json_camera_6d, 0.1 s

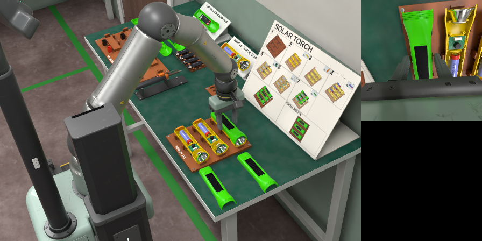R 158 8 1718, 9 75 66, -89 36 -29, 49. Camera 1206, -9 -75 -66
{"arm": {"position": [0.158, 0.008, 1.718], "rotation": [0.450, 0.561, -0.694, -0.889, 0.357, -0.288], "gripper": 0.049}}

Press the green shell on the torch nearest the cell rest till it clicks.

{"arm": {"position": [0.157, 0.002, 1.713], "rotation": [0.450, 0.561, -0.695, -0.889, 0.357, -0.287], "gripper": 0.049}}
